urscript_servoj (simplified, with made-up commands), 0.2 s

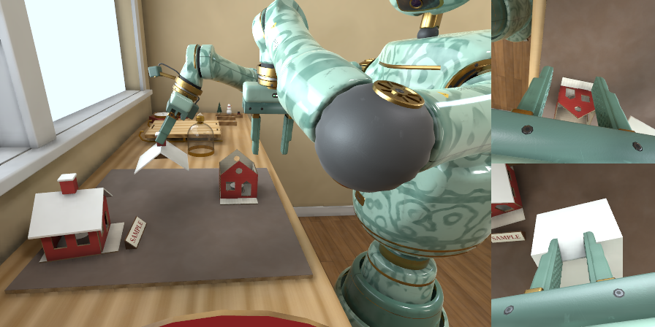R joints 91 8 -67 68 84 -99 -110, 673 -17 177, 49 14 -86, 26 -97 -1, 25. L joints 95 38 -66 120 147 -133 50, 409 133 211, 1 -8 -100, 99 13 0, 47. Torso joints 285. Base. Camera 445 644 382, 2 -93 -38, -100 -3 3
right: servoj([1.5804, 0.1462, -1.1778, 1.1917, 1.4689, -1.7219, -1.9265])
right: rq_move(196)
left: servoj([1.6658, 0.6625, -1.1562, 2.0931, 2.5657, -2.3262, 0.8645])
left: rq_move(147)
set_torso([0.285])
set_base([0.000, 0.000, 0.0000])

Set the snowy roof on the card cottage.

right: servoj([1.6239, 0.2264, -1.1796, 1.4062, 1.5979, -1.8883, -1.7147])
right: rq_move(205)
left: servoj([1.6667, 0.6615, -1.1568, 2.0931, 2.5658, -2.3262, 0.8656])
set_base([0.000, 0.000, -0.0003])
